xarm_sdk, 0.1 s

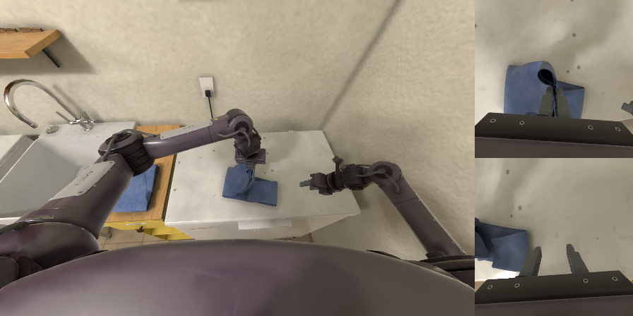R 413 -312 936, 26 34 -90, -12 -92 -38, 44. L 486 -67 1009, 26 -17 -95, -12 -98 14, 5. Base. Head 0 56. Camera 127 -2 1587, 56 0 -83, 0 -100 0
right.set_servo_cartesian([412.7, -311.7, 935.8, -157.3, -11.4, -12.1])
right.set_gripper_position(342)
left.set_servo_cartesian([486.1, -67.3, 1008.6, 171.6, -16.1, -4.9])
left.set_gripper_position(42)
base.move(0.0, 0.0, 0.0)
head.move(0.0, 56.0)

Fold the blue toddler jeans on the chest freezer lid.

left.set_servo_cartesian([481.5, -96.5, 990.1, 172.0, -14.5, -5.5])
left.set_gripper_position(40)
base.move(-0.1, 0.0, 0.0)
